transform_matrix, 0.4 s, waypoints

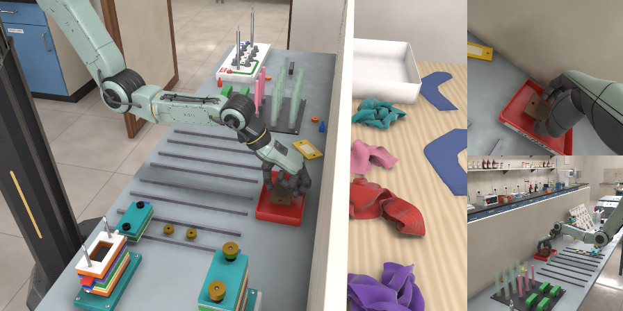R 604 -392 39, 0 0 -100, 87 -50 0, 51, tips 20 20 149, 31 90 150, 8 90 150, -13 52 68. Base. Camera 263 -1124 731, 21 78 -59, 96 -27 -1
matrix: 0.500 0.866 0.001 0.604 0.866 -0.500 0.005 -0.392 0.004 -0.002 -1.000 0.039; gripper: 0.051; thumb: 0.020 0.020 0.149; index: 0.031 0.090 0.150; middle: 0.008 0.090 0.150; ring: -0.013 0.052 0.068
base: 0.000 0.000 0.000

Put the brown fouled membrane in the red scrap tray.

matrix: 0.500 0.866 0.004 0.603 0.866 -0.500 0.002 -0.392 0.003 0.003 -1.000 0.028; gripper: 0.037; thumb: 0.020 0.032 0.147; index: 0.030 0.083 0.149; middle: 0.008 0.082 0.148; ring: -0.013 0.051 0.068
